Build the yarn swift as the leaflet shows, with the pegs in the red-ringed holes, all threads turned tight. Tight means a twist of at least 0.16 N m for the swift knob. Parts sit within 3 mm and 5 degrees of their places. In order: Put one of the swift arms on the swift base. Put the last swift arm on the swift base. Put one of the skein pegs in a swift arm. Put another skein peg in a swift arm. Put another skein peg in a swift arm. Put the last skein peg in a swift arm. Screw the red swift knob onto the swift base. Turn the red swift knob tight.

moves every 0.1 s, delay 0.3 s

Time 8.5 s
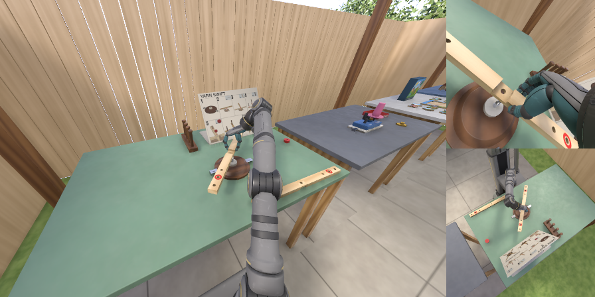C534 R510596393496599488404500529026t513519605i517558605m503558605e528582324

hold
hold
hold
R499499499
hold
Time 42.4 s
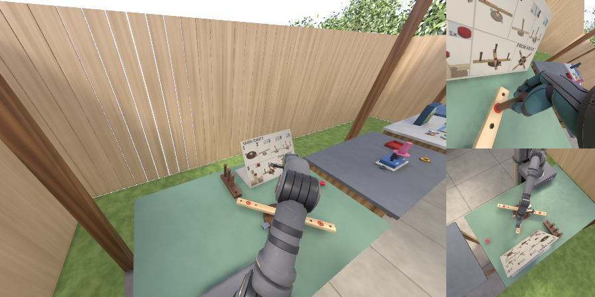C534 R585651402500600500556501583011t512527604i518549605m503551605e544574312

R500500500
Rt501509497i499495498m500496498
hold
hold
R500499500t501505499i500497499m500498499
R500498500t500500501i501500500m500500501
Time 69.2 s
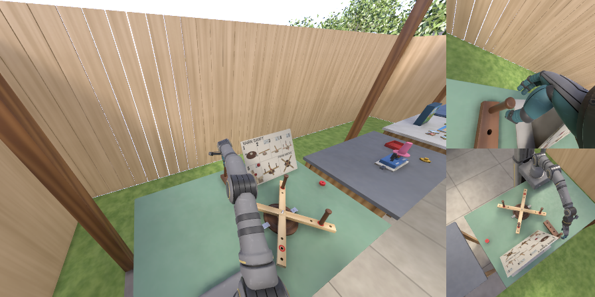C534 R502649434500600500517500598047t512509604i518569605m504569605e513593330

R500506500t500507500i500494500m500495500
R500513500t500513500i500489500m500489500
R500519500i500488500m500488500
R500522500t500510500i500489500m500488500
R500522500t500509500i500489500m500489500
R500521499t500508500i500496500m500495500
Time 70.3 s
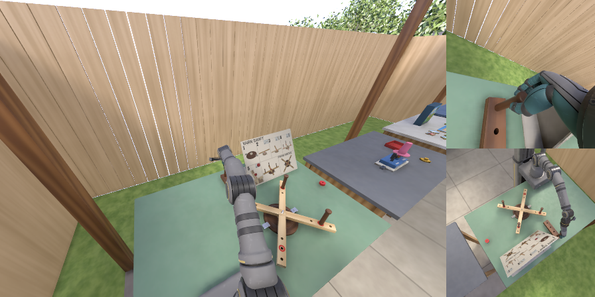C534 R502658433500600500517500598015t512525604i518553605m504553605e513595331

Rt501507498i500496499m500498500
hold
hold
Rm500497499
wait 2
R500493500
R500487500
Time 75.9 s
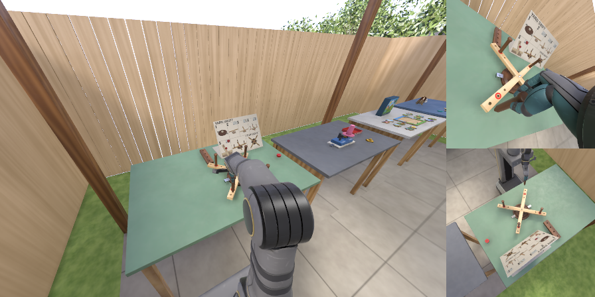C534 R511634383500600500517500599011t512527604i517550605m504550605e520556285

R507525545
R507522539
R504514526
hold
hold
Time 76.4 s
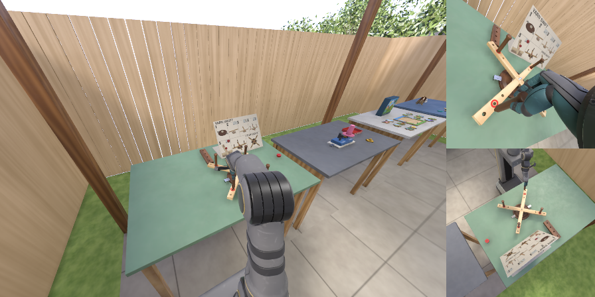C534 R512641394500600500517500599011t512527604i517550605m504550605e518560297

Rt502512496i500493497
hold
hold
hold
R499500498
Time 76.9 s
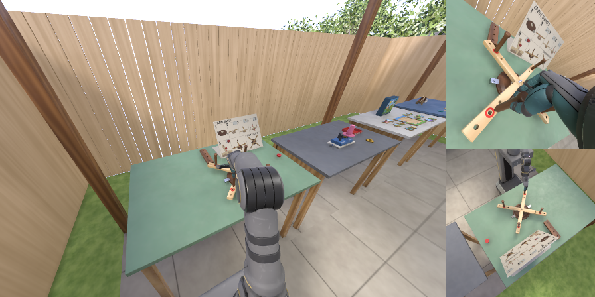C534 R513644401500600500517500599011t512527604i517550605m504550605e518564304

R498501495
R497502493
R497502493
R498504495
R499505497
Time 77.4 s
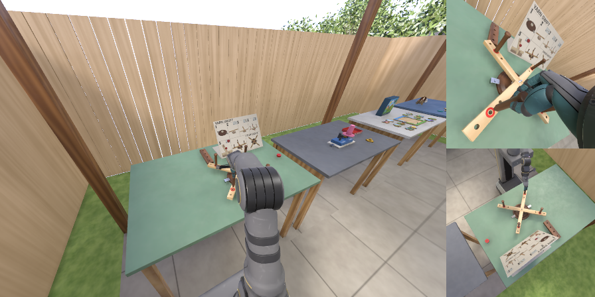C534 R513644400500600500517500599010t513527604i518550605m504550605e518563303

R499507499m500494497
R500508500
R500510500
R500511500
R500512500
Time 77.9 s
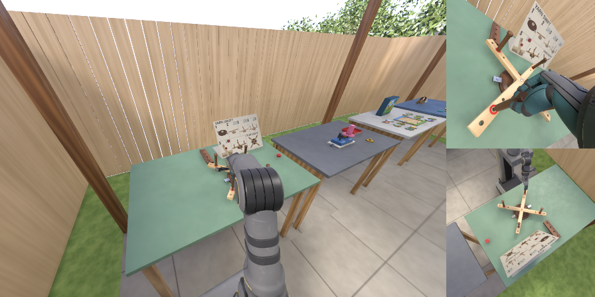C534 R512646398500600500517500599010t513527604i518550605m504550605e517563303

R500511500
R501508500
hold
hold
R500500501
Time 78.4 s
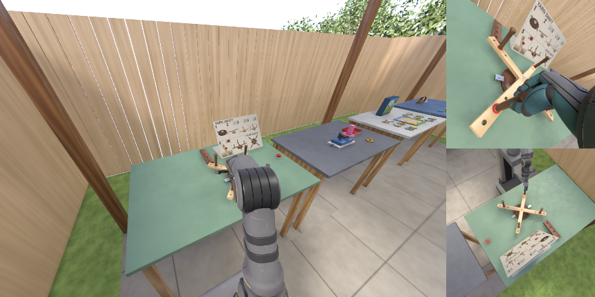C534 R512649398500600500517500599010t513527604i518550605m504550605e516564304

hold
hold
hold
R500500500
hold
R499501500
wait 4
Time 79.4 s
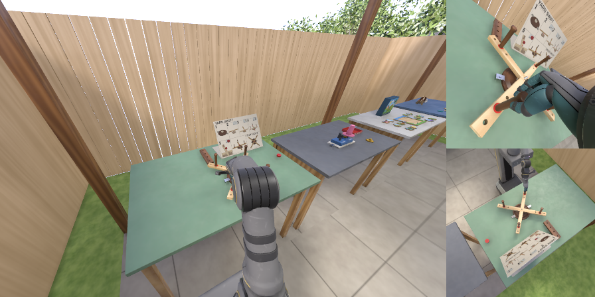C534 R512651398500600500517500599010t513527604i518550605m504550605e516564305

R501499501t500506499i500497499m500497499
R501498501t501500500i500499500m500499500
Rt500499500i500501500m500501500
R500497500t500499500i500502500m500502500
Rt500499500i500502500m500503500
Rt500498500i500503500m500503500
Rt500492500i500509500m500509500
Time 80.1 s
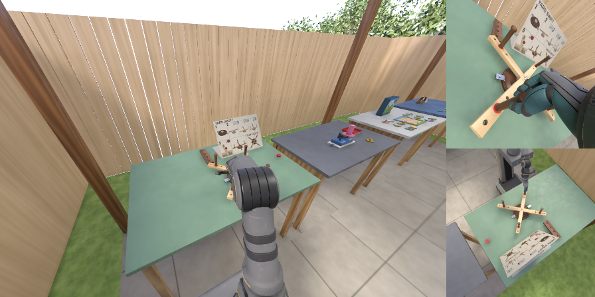C534 R512651398500600500517500599013t513525604i518551605m504550605e516564305

Ri500509500m500510500
Ri500507500
hold
R500499500
R500494500t500494500i500506500m500506500
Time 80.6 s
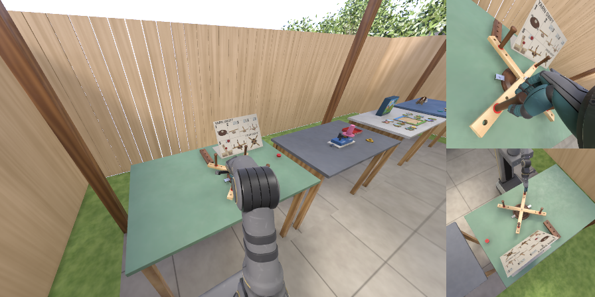C534 R512651398500600500517500599027t513519605i518559605m504559605e516564304

R500487500t500489500i500511500m500510500
R500482501
R500479500
R500474500
R501469500
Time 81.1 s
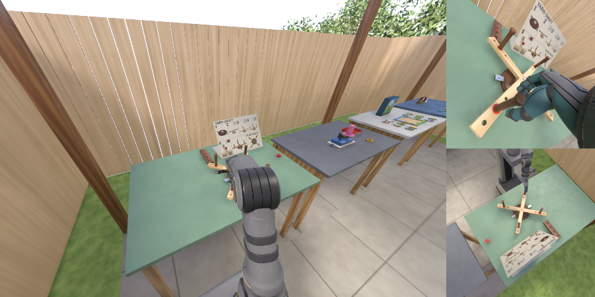C534 R512649398500600500517499599047t513510605i518569605m503569605e516564304

R500466500
R500466501
R500475500
hold
hold
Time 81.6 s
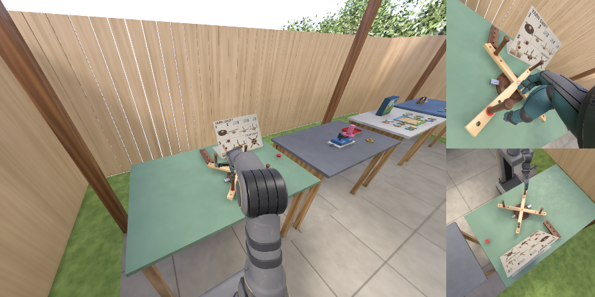C534 R512638398500600500517499599054t513506604i518573605m503572605e518562300

hold
hold
hold
B500498500
B502492500
B504484500
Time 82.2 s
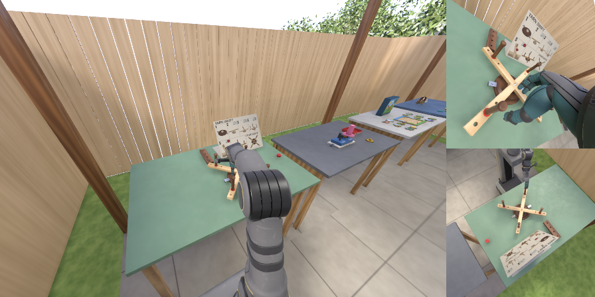C534 R512633398500600500517500599054t513506604i518573605m503572605e518561298

B506475500
B507466500
B509457500
B511450500
B513444501
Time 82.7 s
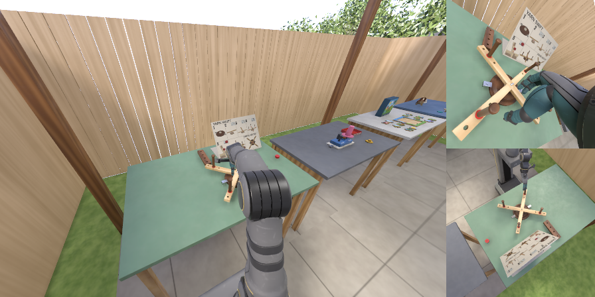C534 R512633398500600500517499599054t513506604i518573605m503572605e518561297

B514439501
B514434501
B515430500
B516427500
B516426500
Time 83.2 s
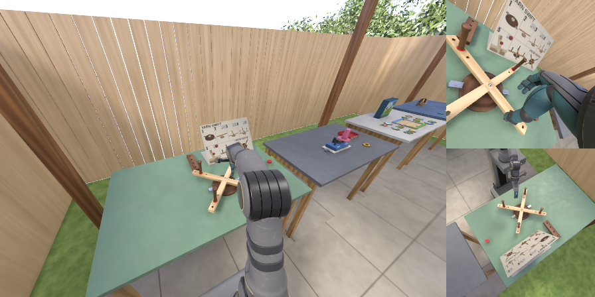C534 R512633398500600500517500599054t513506604i518573605m503572605e516561296

B516426500
B516427500
B516429501
B515432501
B514436501
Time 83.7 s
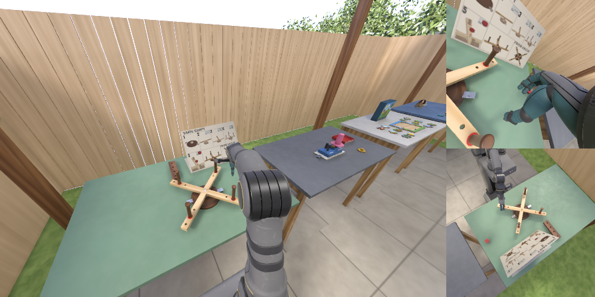C534 R512633398500600500517500599054t513506604i518573605m503572605e515561296

B513441500
B512447500
B510454500
B508462500
B506470500
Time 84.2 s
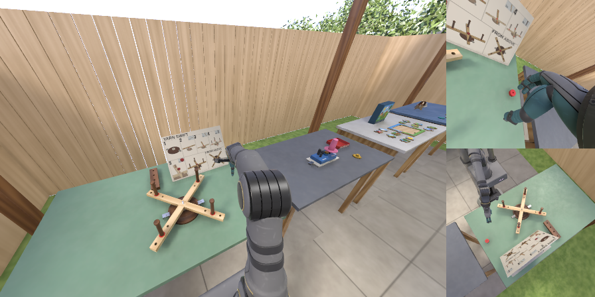C534 R512633398500600500517500599054t513506604i518573605m503572605e516561296

B505479500
B503488500
hold
hold
hold
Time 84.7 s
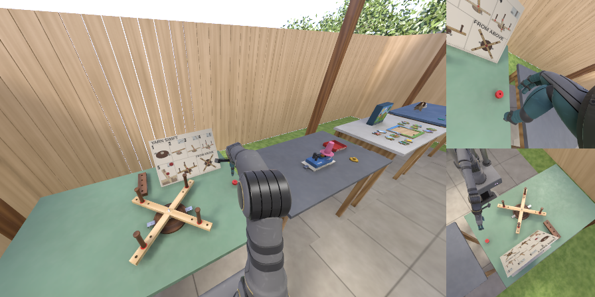C534 R512633398500600500517500599054t513506604i518573605m503572605e517561297

hold
hold
R501510506
R502521512
R504537522500501500500
R505549529
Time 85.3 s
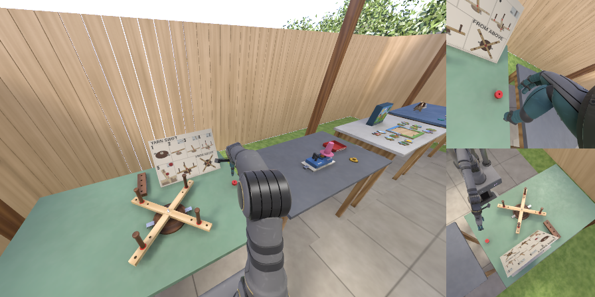C534 R512633398500600500517500599054t513506604i518573605m503572605e518561298

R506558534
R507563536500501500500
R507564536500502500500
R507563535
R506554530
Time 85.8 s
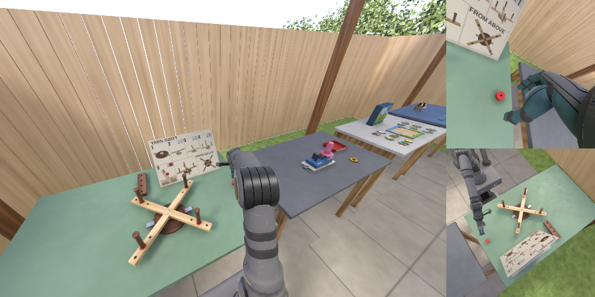C534 R513646406500600500517500598054t513506604i518573605m503572605e517567308

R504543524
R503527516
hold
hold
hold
